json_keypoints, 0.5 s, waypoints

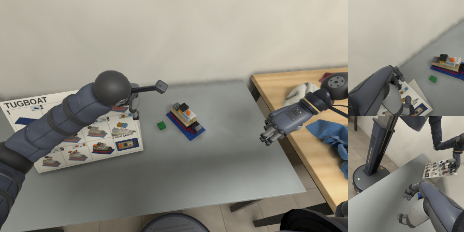R 354 -387 172, 0 0 -100, -19 98 0, 43, tips 15 18 125, 24 75 125, 6 76 126, -10 40 66, -21 39 59. L 498 66 233, 0 -1 -100, -100 0 0, 26, tips 16 -19 106, 16 -75 108, 6 -43 74, -10 -40 66, -21 -39 60. Base. Camera 124 -10 665, 60 -8 -79, -13 -99 0
{"right": {"points": [354.1, -387.4, 292.4, 360.6, -417.9, 172.3, 348.3, -356.3, 172.5], "thumb": [14.8, 18.0, 124.7], "index": [23.7, 75.4, 125.0], "middle": [5.9, 76.2, 125.6], "ring": [-9.6, 40.0, 65.7], "little": [-21.0, 39.0, 59.4]}, "left": {"points": [497.7, 67.0, 353.1, 475.2, 66.1, 233.0, 520.8, 66.2, 233.2], "thumb": [16.2, -18.6, 106.4], "index": [16.3, -75.1, 107.9], "middle": [6.4, -43.4, 73.9], "ring": [-10.2, -39.8, 65.9], "little": [-21.1, -38.7, 59.8]}, "base": [0.0, 0.0, 0.000]}

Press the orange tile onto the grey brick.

{"right": {"points": [354.0, -387.5, 292.2, 360.6, -418.2, 172.2, 348.3, -356.4, 172.2], "ring": [-9.6, 39.4, 65.7], "little": [-20.8, 39.0, 59.4]}, "left": {"points": [442.4, 256.5, 362.3, 420.6, 250.6, 242.2, 464.9, 262.6, 242.4], "thumb": [16.1, -18.4, 106.5], "index": [16.5, -75.6, 107.8], "middle": [6.4, -43.4, 74.0], "ring": [-10.3, -39.8, 65.8], "little": [-20.8, -38.8, 60.0]}}
